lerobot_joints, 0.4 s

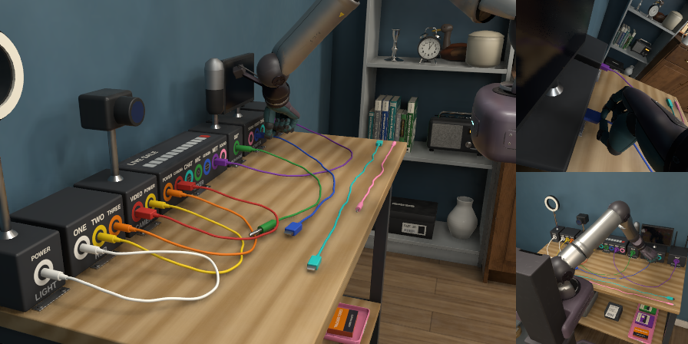R joints 28 66 18 74 101 -49 -40, 630 -280 831, 24 -3 -97, -14 -99 0, 0, tips 14 40 106, 19 54 108, 7 45 63, -10 42 56, -22 42 51. Torso joints 727. Base. Camera 184 998 1196, 33 -89 -32, -94 -35 0
{"j1.pos": 27.9, "j2.pos": 66.2, "j3.pos": 18.0, "j4.pos": 74.2, "j5.pos": 101.1, "j6.pos": -49.2, "j7.pos": -40.2, "grip.pos": 0, "thumb_x.pos": 14.2, "thumb_y.pos": 39.9, "thumb_z.pos": 106.1, "index_x.pos": 18.8, "index_y.pos": 54.2, "index_z.pos": 108.0, "middle_x.pos": 6.5, "middle_y.pos": 45.3, "middle_z.pos": 62.6, "ring_x.pos": -10.0, "ring_y.pos": 42.4, "ring_z.pos": 56.2, "little_x.pos": -21.8, "little_y.pos": 41.8, "little_z.pos": 51.1, "t1.pos": 726.9, "forward.pos": 0.0, "left.pos": 0.0, "turn_left.pos": 0.0}

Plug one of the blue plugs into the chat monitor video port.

{"j1.pos": 28.1, "j2.pos": 66.0, "j3.pos": 18.0, "j4.pos": 74.5, "j5.pos": 100.6, "j6.pos": -48.5, "j7.pos": -40.2, "grip.pos": 0, "thumb_x.pos": 18.2, "thumb_y.pos": 44.9, "thumb_z.pos": 103.1, "index_x.pos": 19.8, "index_y.pos": 50.1, "index_z.pos": 103.9, "middle_x.pos": 6.5, "middle_y.pos": 43.3, "middle_z.pos": 65.6, "ring_x.pos": -10.0, "ring_y.pos": 40.4, "ring_z.pos": 58.2, "little_x.pos": -20.8, "little_y.pos": 40.8, "little_z.pos": 54.0, "t1.pos": 727.0, "forward.pos": 0.2, "left.pos": 0.0, "turn_left.pos": 0.0}
